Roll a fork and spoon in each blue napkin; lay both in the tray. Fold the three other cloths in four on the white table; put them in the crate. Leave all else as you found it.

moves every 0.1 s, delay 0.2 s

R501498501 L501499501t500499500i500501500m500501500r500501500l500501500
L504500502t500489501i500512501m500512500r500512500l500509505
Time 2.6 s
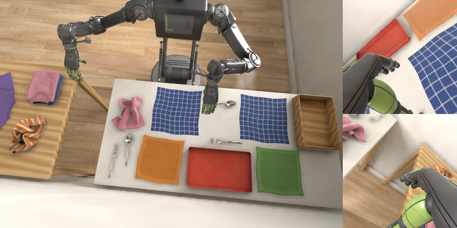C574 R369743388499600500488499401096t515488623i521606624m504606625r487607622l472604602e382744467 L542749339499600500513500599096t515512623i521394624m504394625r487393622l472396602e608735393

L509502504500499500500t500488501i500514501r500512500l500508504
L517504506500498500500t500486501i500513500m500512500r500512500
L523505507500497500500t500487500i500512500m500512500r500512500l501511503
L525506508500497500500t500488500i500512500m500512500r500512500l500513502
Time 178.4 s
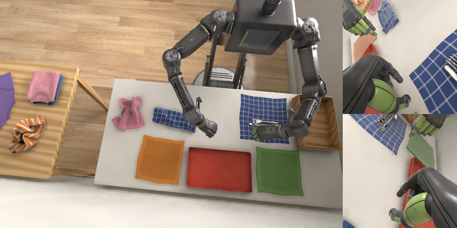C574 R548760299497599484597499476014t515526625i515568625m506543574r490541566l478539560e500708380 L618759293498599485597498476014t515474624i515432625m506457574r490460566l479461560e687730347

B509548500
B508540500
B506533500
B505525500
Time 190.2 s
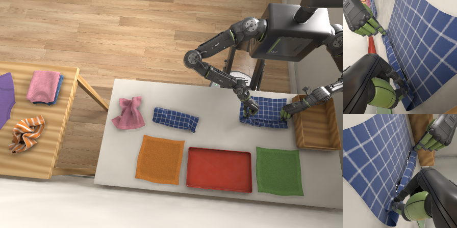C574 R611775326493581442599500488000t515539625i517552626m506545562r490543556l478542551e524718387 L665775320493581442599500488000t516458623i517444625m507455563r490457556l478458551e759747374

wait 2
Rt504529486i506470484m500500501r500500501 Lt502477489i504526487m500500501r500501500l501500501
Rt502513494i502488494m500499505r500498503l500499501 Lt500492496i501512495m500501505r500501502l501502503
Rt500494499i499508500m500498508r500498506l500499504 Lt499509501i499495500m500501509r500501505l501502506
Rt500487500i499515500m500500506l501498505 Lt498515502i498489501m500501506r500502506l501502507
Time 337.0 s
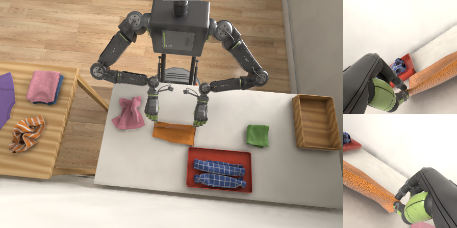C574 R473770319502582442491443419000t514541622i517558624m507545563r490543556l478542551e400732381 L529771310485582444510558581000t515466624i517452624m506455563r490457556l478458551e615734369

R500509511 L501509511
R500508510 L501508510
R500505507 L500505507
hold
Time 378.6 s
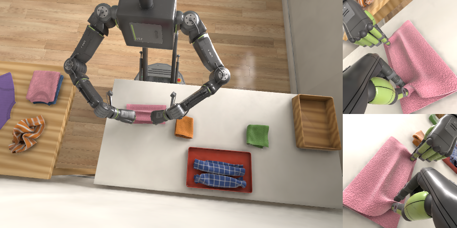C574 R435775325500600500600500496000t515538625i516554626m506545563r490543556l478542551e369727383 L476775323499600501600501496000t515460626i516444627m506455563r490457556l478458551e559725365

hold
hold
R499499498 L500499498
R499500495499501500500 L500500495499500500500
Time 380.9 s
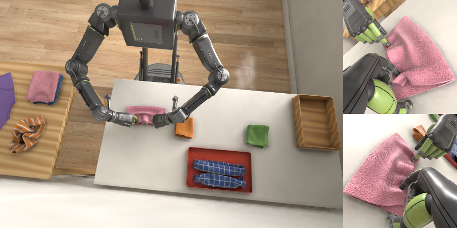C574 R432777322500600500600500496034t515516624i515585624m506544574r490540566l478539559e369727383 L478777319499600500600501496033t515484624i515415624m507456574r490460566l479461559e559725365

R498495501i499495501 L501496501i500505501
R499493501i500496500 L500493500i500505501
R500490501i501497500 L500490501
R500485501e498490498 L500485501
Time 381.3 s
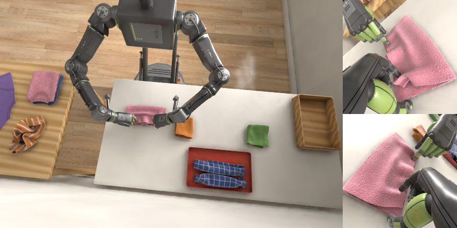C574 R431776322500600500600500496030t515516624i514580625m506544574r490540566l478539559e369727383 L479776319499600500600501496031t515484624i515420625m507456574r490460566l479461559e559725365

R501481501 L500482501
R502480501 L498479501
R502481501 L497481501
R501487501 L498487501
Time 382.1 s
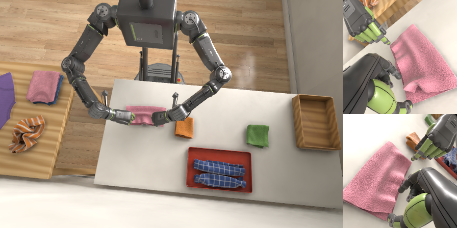C574 R432766322500600500600500496029t515517624i515578625m506544574r490540566l478539559e368721382 L478766319499600500600501496030t515484624i515423626m507456574r490460566l479461559e560721364

R500499501
hold
L499500501
R500500501
hold
R500499501
hold
R501498504499500500500 L497498501
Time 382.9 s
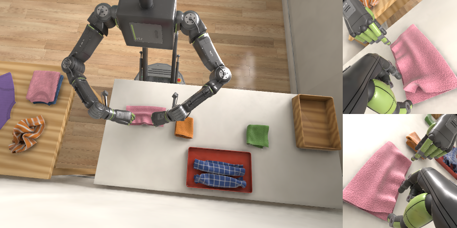C574 R432766322500600500600500496029t515517624i515578625m506544574r490540566l478539559e368722382 L478766319499600500600501496030t515484624i515423626m507456574r490460566l479461559e559721364

R503499510497500500500 L493498500
R505499518495501500500 L488499499500501500500
R508499525493501499500 L483499499
R510499528492501499500 L479499499500502499500
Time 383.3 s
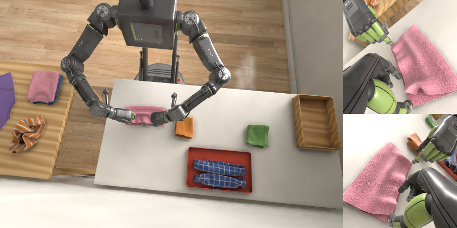C574 R433766325500600496600500496029t515517624i515578625m506544574r490540566l478539559e365722385 L475766319499600500600501495030t515484624i515423626m507456574r490460566l479461559e557721363

R512500529492502500500 L478499500
R515500526493502500500 L479500501500501500500e483499492
R520501522494501500500 L480501502e485498493
R525501517495500500500 L480502502
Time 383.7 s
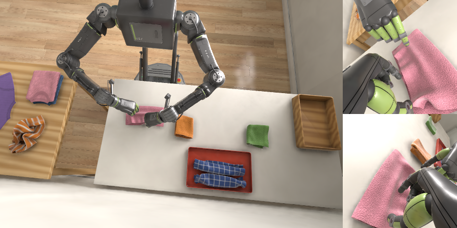C574 R438766335499599485600500493029t515517624i515578625m506544574r490540566l478539559e359723390 L467766319500600500600500493030t515484624i515423626m507456574r490460566l479461559e551721360

R527502512496500500500 L479503503
R528503508496500500500 L480505504
R528506507496500500500e515504489 L483508504
R522509506 L488510503
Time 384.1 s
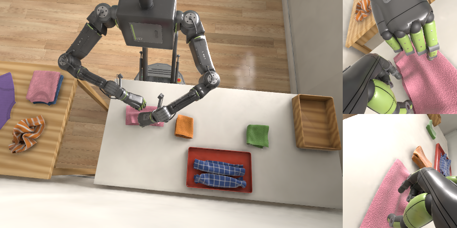C574 R448767340499598478600499493029t515517624i515578625m506544574r490540566l478539559e360725389 L458767320500600501600500493030t515484624i515423626m507456574r490460566l479461559e545721358

R511511503 L495510502
R503510502 L499508501
R500505501
hold
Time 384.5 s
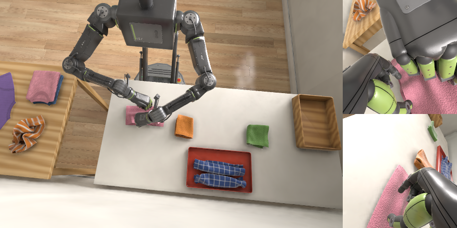C574 R456772342499597476600499493029t515517624i515578625m506544574r490540566l478539559e365728386 L454772321500600501600500493030t515484624i515423626m507456574r490460566l479461559e541724358

hold
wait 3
R500501501500500501500 L501500501
R500502500 L501502501
R501503500500499501500 L500503501499500500500
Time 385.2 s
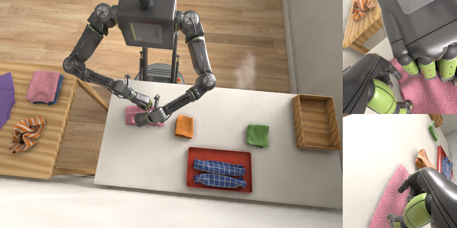C574 R456773342499597476600499493029t515517624i515578625m506544574r490540566l478539559e365728386 L454773320500600500600500493030t515484624i515423626m507456574r490460566l479461559e541724358

R501503500 L500503501
R500503500 L500503502
R500503500 L500503502
R500503500 L500503501
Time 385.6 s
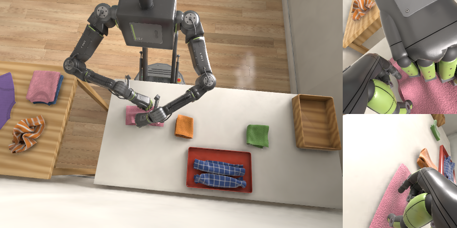C574 R456774341498597476600500494029t515517624i515578625m506544574r490540566l478539559e366728386 L454774320500600500600500493030t515484624i515423626m507456574r490460566l479461559e541725358

R500503500 L500503501
R500503500 L500503501
R500503500 L500503501
R500503500 L500503501
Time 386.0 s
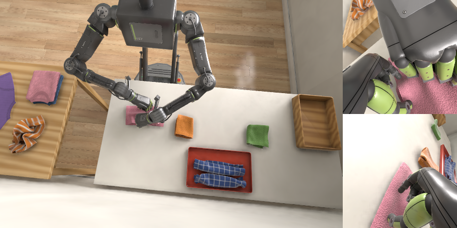C574 R456776341498597476600500494029t515517624i515578625m506544574r490540566l478539559e366729386 L454776321500600500600500493030t515484624i515423626m507456574r490460566l479461559e541726358

R501502500 L500503501
R501502500 L500503501
R500503500 L501503501
L501503501
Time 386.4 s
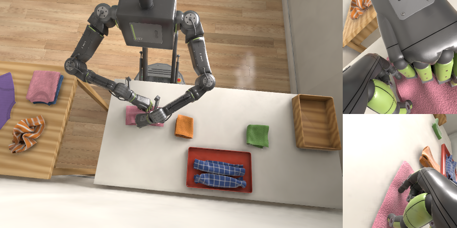C574 R456777340498597476600500494029t515517624i515578625m506544574r490540566l478539559e366730386 L454777321500600500600500493029t515484624i515423626m507456574r490460566l479461559e540726358

Ri499500500 Lt500499501
Ri499500501
Li501499500
hold
Rt500504500i500494500 Lt500494500i500505500
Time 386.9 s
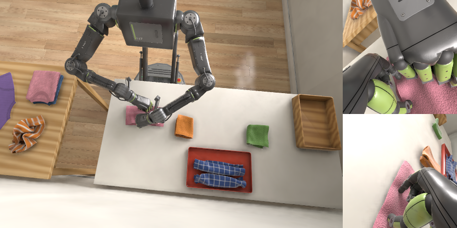C574 R456778340498597476600500494029t515516624i515577625m506544574r490540566l478539559e367730386 L454778321499600499600501493029t515484625i515423625m507456574r490460566l479461559e540727358

R500502500500501500500 L500503501501501499500
Rt500505500i500493499 Lt500494499
Rt500504500i500493499 Lt500493499i500506500
R499503501t501504500i501493500 Li500506500
Rt501504500 Li500506500
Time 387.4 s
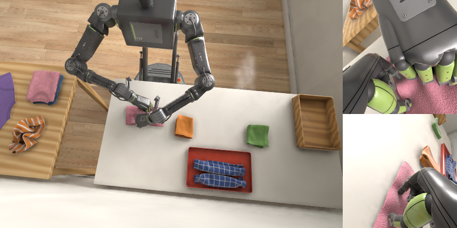C574 R456778340498597476600500493025t514518624i514573626m507544574r490540566l478539559e367730387 L454777321500600500600500493024t515480625i515425626m507456574r490460566l479461559e540727358

R500503501500500500500t501505500i501495500 L502504501t500496500i500507500
R500503500i501493500 Li500507499
Rt501505500 Lt500496500i501508499
Rt501500500i501493500 Lt500496500i501508500
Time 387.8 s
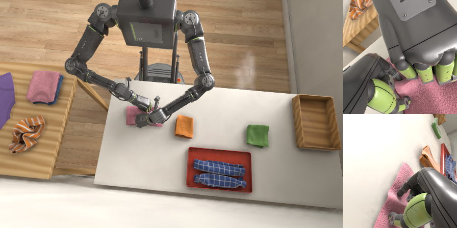C574 R456778340498597475600500493020t514521624i515568626m507544574r490540566l478539559e367730387 L454777321500600500600500493017t515475624i514430626m507456574r490460566l479461559e540727358

Ri501492500 Lt500495500i501506500
Ri501492499 Lt500495500i501506500
Ri501491499 Lt500495500i501508500
Ri501491499 Lt500494499i500506499
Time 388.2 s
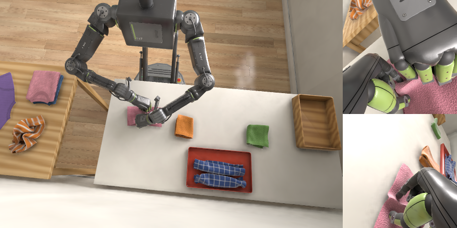C574 R456778340499597475600500493016t514522624i515563626m507544574r490540566l478539559e367730387 L454777320500600500600500493012t515473625i515435626m507456574r490460566l479461559e540727358

Lt500493500i500503499
Ri501493499
Ri501493498 Lt500494499
Ri501493498 L501503501t501494498i501506498
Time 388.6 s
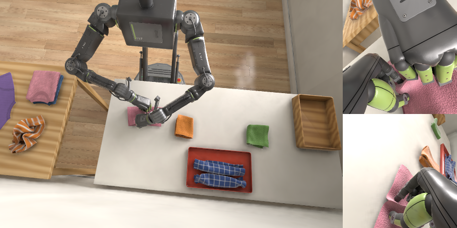C574 R456778340499597475600500493013t514521624i516555626m507544574r490540566l478539559e367731387 L454777320499600500600501493007t515469625i515438626m507456574r490460566l479461559e540727358

Rt501511498i502490496m500500499r500500499 Lt502482494i503519494m500500498r500500498l500500499
R498504501t502524494i504480491m500500497r500500497l501501498 Lt503472489i505529488m500500497r500500497l501500497
Rt504534489i506471484 L501503502t504469485i506531484m500500497r500500497
Rt504533489i506472484m500500497r500500497l501500497 L501503502m500500497r500500497l501499497
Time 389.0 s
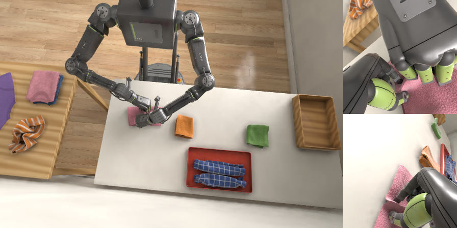C574 R456778340499597475600500493010t514522624i517550625m507544574r490540566l478539559e367731386 L454778320500600500600500493001t515465624i516441625m507456573r490460566l479461559e540727358

Rt505532488i506473483m500500497r500500497l500500498 Lt503471486i505529485m500500497r500500497
Rt504533488i506472483m500500497l500500498 Lm500500497r500500497l500500498
Rm500500497r500500497l500500498 Lt503471486m500500497r500500497l500500498
Ri506471482m500500497l501501498 L501504501i506530485m500500497l500500498
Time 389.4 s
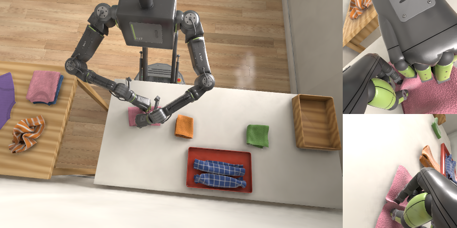C574 R456778340498597475600500493003t514527624i518546624m507544570r490540562l479540556e367731387 L454778321500600500600500493000t516463624i516443625m507456569r490460562l479460555e540727358

Rt505535486m500500497r500501497l500501498 Lm500500497r500499497l500499498
R500502501m500500497l500501498 L501502501t503470486m500500497l500499498
R500497501t505535486m500500497r500501498l500500498 L501498501i506530484
R500492501m500501498r500501498l500501498 L501492501m500499498r499499499l500499499
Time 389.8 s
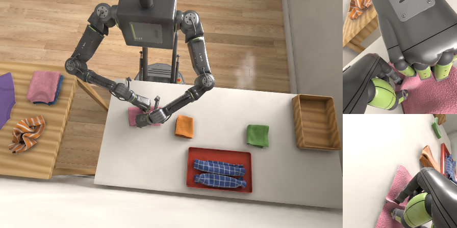C574 R456778340498597475600500493002t514528624i518546624m507544566r490540559l479540554e367731387 L454778321500600500600500493000t515463624i516443625m507456566r490460559l479460553e540727358

R499485501t505535486m500501498 L499485501500499500500
R497479502r499501499 L497479501500499501500r500499499
R495477502500500502500r499501499 L494477501500500503500r500498499
R492478501501500504500 L492478502501500504500
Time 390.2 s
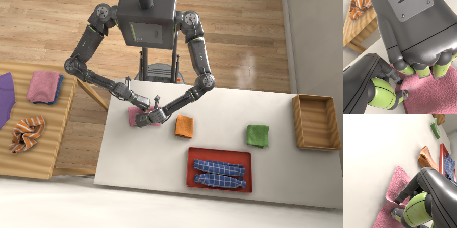C574 R455775340498597476600500493002t514529624i518546624m507545563r490542557l478542551e366729386 L454775321500600500600500493000t516463624i516443625m507455563r490459557l478458551e540725358

R490479502501499505500 L490480502501500504500
R489481502501499505500r500501500 L489481501500500505500
R488482502501500505500 L487482502500500505500
R487483502501500505500 L487483502500500506500i506531484
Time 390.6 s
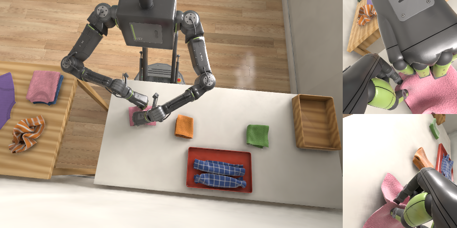C574 R451765341493597477600506494002t514529624i518546624m507545563r490542556l478542551e364722385 L450765321494600502600506493000t516462624i516443625m507455563r490457556l478458551e539723357

R486483502500500507500 L486483502501500507500
R485484502500500508500 L486485502501500508500
R485485502501500508500 L485486502501500508500t503469485
R484486502501500508500 L484487502500500508500e495500499
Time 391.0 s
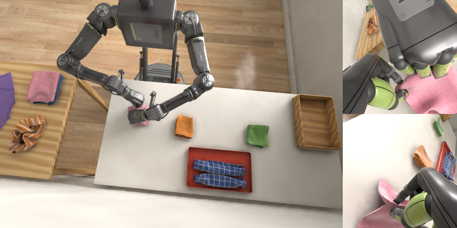C574 R445758341484596478599514493002t514528624i518546624m507545563r490543556l478542551e363716384 L443758322485599503599515493000t515462624i516443625m507455563r490457556l478458551e537723356

R484486502501500508500 L484487503500500508500
R485487503501500508500 L485487503500499507500
R489490502501500506500 L488490502501500506500
R492493502500500505500t504536486 L492492501501500504500
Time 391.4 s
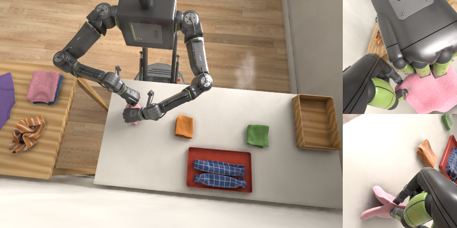C574 R438752342474594479596526494002t514528624i518546624m507545563r490543556l478542551e362711384 L436753323474597503596526494000t515462624i516443626m507455563r490457556l478458551e535723356

R496496501 L497496501500500502500
hold
hold
hold
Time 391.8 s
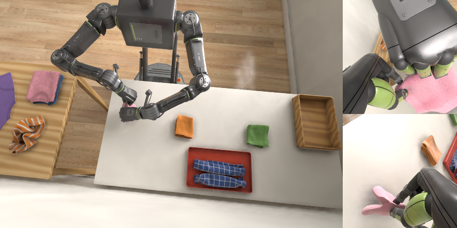C574 R434750343468593480595531494002t514528625i518546624m507545563r490543556l478542551e361709384 L433750323469595504595531494000t515461624i516442626m507455563r490457556l478458551e534724356

hold
hold
hold
hold
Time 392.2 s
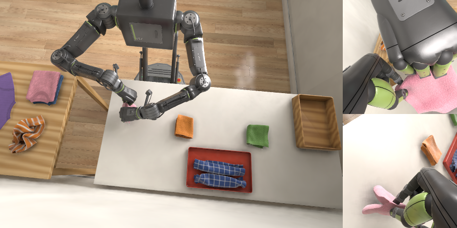C574 R435750343468593480595531494002t514528625i518546624m507545563r490543556l478542551e361709384 L433750323469595504595531494000t515461624i516442626m507455563r490457556l478458551e534724356

hold
hold
hold
hold
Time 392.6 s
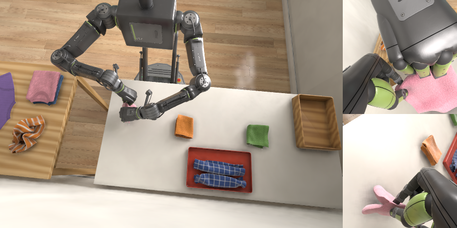C574 R435750343468593480595531494002t514528625i518546624m507545563r490543556l478542551e361709384 L433750323469595504595531494000t515461624i516442626m507455563r490457556l478458551e534724356

hold
hold
R505501501500499502500 L505501501500500503500
R509504501500499504500 L509504501500500505500
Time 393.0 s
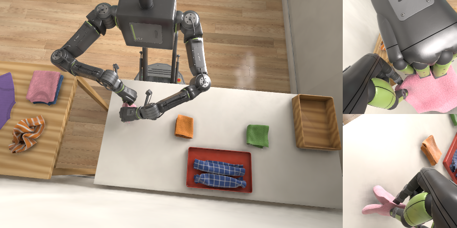C574 R435750343468593480595531494002t514528625i518546624m507545563r490543556l478542551e361709384 L433750323469595504595531494000t515461624i516442626m507455563r490457556l478458551e534724356

R515506500500499507500 L515506500501500507500
R519507500501500508500t504536485e524493483 L519507500501500508500
R522507500501500508500e526495483 L521508500501500508500
R521506499500500507500 L521507500500500507500
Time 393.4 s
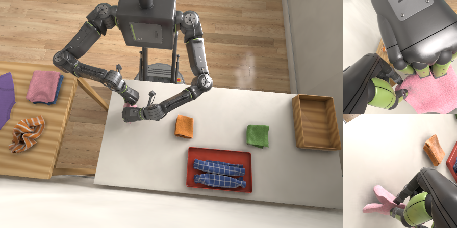C574 R439752342462590480592538495002t514528625i518546624m507545563r490543556l478542551e369708378 L437752322462592505592538494000t515461623i516442626m507455563r490457556l478458551e540730359

R521506500500499506500 L520506499500500506500
R520506500500500505500 L519506499501500505500
R519508500500500505500 L519507500501500505500i507533483
R519508499500500504500 L519508500500500504500t504471486
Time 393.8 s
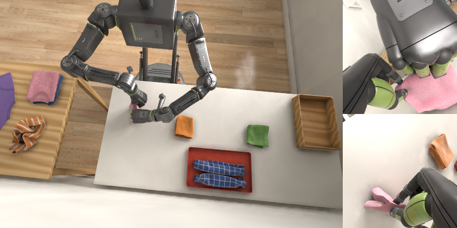C574 R446755341454587481589546495002t515528625i518545624m507545563r490543556l478542551e377707374 L445755322454588505588547495000t515461623i516442626m507455563r490457556l478458551e545734363

R519509499500499503500 L518509499500500504500
R517510500500500502500 L516510499500501504500
R513509501500500502500 L513509500
R509505500 L509505501501500501500
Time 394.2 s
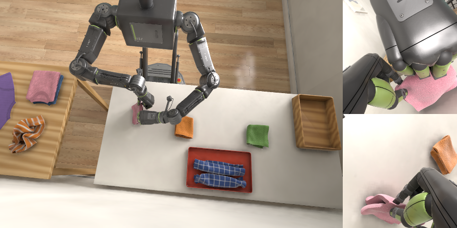C574 R454758340449584482586551496002t515528625i518545624m507545563r490543556l478542551e387708369 L452758321448585506585552495000t515461623i516442626m507455563r490457556l478458551e550739367

R504502501 L504502501t504471486
hold
hold
R499499501
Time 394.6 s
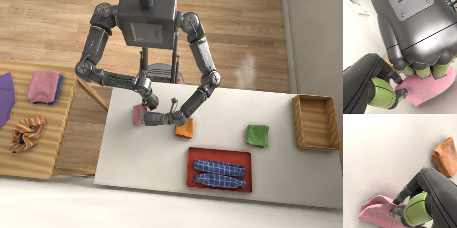C574 R459761340447583482585553495002t515528625i518545624m507545563r490543556l478542551e392709368 L457762320446584507584554495000t515460623i516442626m507455563r490457556l478458551e552741369

hold
hold
R502502501 L502502501500500501500
R506505500500500501500 L506505500500500502500
R510509500500500502500 L510509500500500503500
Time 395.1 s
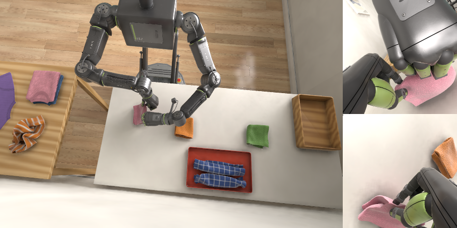C574 R459762340448583482585553495002t515528625i518545624m507545563r490543556l478542551e392710368 L457762320446584507584555495000t515460623i516442626m507455563r490457556l478458551e552741369

R512512500500500502500 L512512499499500503500
R513513499500500502500 L513514500500500503500e504505506
R512513499500500502500 L513513499500500503500
R513513500500500502500 L513513500500500502500
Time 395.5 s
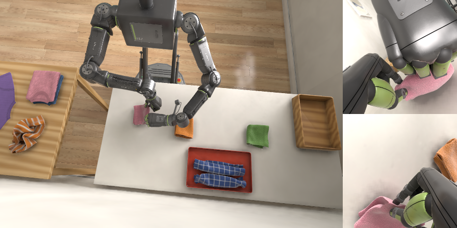C574 R463766339446582482584555495002t515528625i518545624m507545563r490543556l478542551e397711367 L461766320442581507581558495000t515460623i516442626m507455563r490457556l478458551e553744372

R512514500 L512513500500500502500
R512514500 L512513500
R511513500500500501500 L512513500500500501500
R510510500 L509510500500500501500
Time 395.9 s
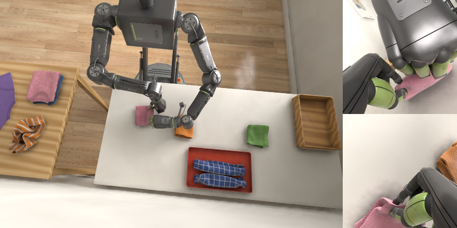C574 R470773338443581483582557495002t515528625i518545624m507545563r490543556l478542551e406715367 L468773319440579507579561496000t515460623i516442626m507455563r490457556l478458551e554747375

R507507501 L506508500500500501500
R503503501 L503504501
hold
hold
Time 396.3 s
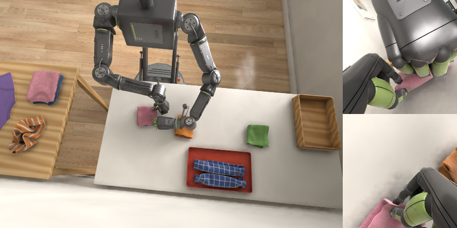C574 R473777338443580483582557495002t514528625i518545624m507545563r490543556l478542551e410717367 L471777318438578507578562496000t515460623i516441626m507455563r490457556l478458551e554748376

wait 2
R499497501t504536486 L500498501i507533483
R500496501t503526491i503485491m500499503r500499502l500499501 L500496501t502483492i504522490m500500502r500501502l500501501
R500495501500500499500t501505498i499511501m500499506r500498506l501497503 L500495500500500499500t501505500i501500498m500501504r500501504l501503503
R500495501t501489500i498526502m500499510r500498505l501498507 L500495500t499521501i498483499m500503508r500503507l501502507
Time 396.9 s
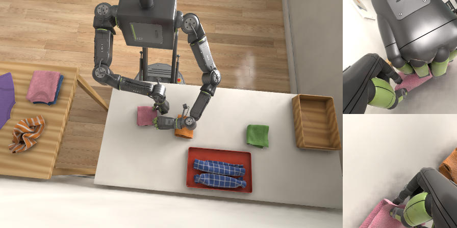C574 R473777338443580483582557495002t515528625i518545624m507545563r490543556l478542551e410717367 L471777318438578507578562496000t515460623i516441626m507455563r490457556l478458551e555748376

R499495501t501486500i498528501m500500509r500499507 L500495501500501499500t498523501i496480499m499501509r500502507
R500495501499499499500t501485500i498526499m500499504r500499505l500500504e499495499 L500495502t499521500i497482499r500501505l500500504
R500495500t500494500i499511500m500500502r500499503 L500495501500500499500t500510500i499494500
R499496500500500499500t500499500i500502500r500500502l500500501 L500496501t500507500r500500502l500500501
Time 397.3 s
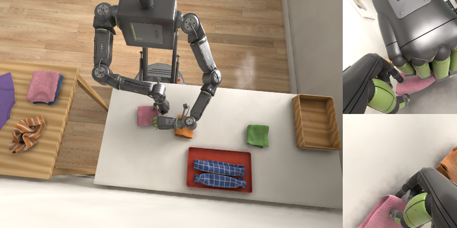C574 R473775338444581483582557496020t515521625i516568626m507543572r490541562l479539557e410716367 L471775318439579507579561495018t515476624i516428625m507457571r490460563l479461557e555747376

R500496501r500500501 L500496501500500499500i501502501m500500501
R500495501500500499500t500501500i500498500 L500495501500500499500
R500495501t500501500 L500494501500500499500t500499500
R499495501500500498500 L499494501500500498500t500497500
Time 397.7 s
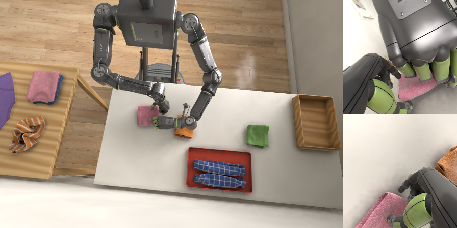C574 R474774338445581482583556496030t515515625i515578625m507543574r490540566l478539559e409715366 L472774318440580507580560495032t515486624i515422625m506456574r490460566l478461559e556746375

R499494502499500496500 L499494501500500496500
R498493502499500493500 L498492501499500493500
R497490502499500489500 L497489501498500488500
R496487502499500486500 L496487501498500485500
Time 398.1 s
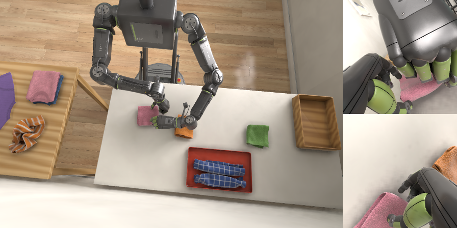C574 R474772338449584481586552495029t515516625i515577625m507543574r490540566l478539559e406715366 L472772318444583507583556495030t515485624i515423626m506457574r490460566l478461559e557743374

R495487503499500485500 L495486501498500484500e502475485
R495489503499500485500 L494487501498500483500
R495490503498501485500 L495489501498500483500
R494492503498501485500 L495491502499500483500
